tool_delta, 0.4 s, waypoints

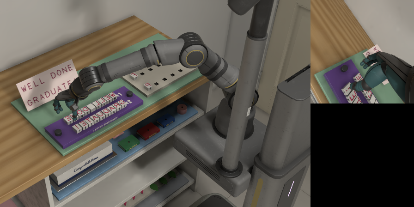R -262 1029 1111, 0 100 0, -85 0 52, 53, tips 12 6 105, 18 72 105, 3 72 105. Base. Camera 1146, 2 66 75, 100 -3 0

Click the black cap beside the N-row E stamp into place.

R465463441500500500501t500499500i500500500m500500500
